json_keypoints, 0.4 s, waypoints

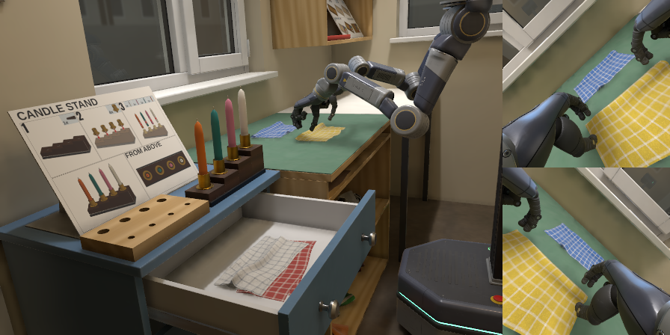R 569 -81 809, 13 1 -99, 99 8 13, 37, tips 16 22 124, 23 74 125, 6 75 125, -10 40 65, -21 40 59. L 582 118 810, 12 -3 -99, -97 22 -12, 36, tips 15 -23 124, 23 -75 125, 6 -74 124, -10 -40 65, -21 -39 59. Base. Camera 109 1563 1121, 42 -86 -29, -90 -42 -8
{"right": {"points": [554.2, -82.7, 928.2, 541.0, -83.8, 805.6, 597.6, -79.0, 812.8], "thumb": [15.5, 22.2, 123.7], "index": [23.4, 73.9, 125.2], "middle": [6.3, 75.0, 124.6], "ring": [-9.8, 40.2, 65.2], "little": [-21.2, 39.5, 58.7]}, "left": {"points": [567.8, 121.1, 929.2, 555.0, 124.1, 806.6, 609.5, 111.8, 813.5], "thumb": [15.3, -23.0, 123.8], "index": [23.3, -74.6, 125.0], "middle": [6.5, -74.0, 124.5], "ring": [-9.9, -40.1, 64.9], "little": [-21.0, -39.1, 58.5]}, "base": [0.0, 0.0, 0.000]}

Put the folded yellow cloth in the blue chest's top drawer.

{"right": {"points": [610.4, -81.1, 926.3, 573.8, -84.7, 808.3, 632.7, -79.7, 804.7], "thumb": [14.5, 19.2, 124.7], "index": [23.4, 74.9, 125.2], "middle": [6.3, 74.1, 125.6], "ring": [-9.8, 40.2, 66.2], "little": [-21.2, 39.5, 59.7]}, "left": {"points": [624.9, 114.1, 926.4, 588.5, 122.9, 808.5, 647.0, 109.7, 804.8], "thumb": [15.3, -19.0, 124.8], "index": [23.3, -74.6, 126.0], "middle": [6.5, -74.0, 125.5], "ring": [-9.9, -40.1, 65.9], "little": [-21.0, -39.1, 59.5]}, "base": [0.0, -0.1, 0.000]}
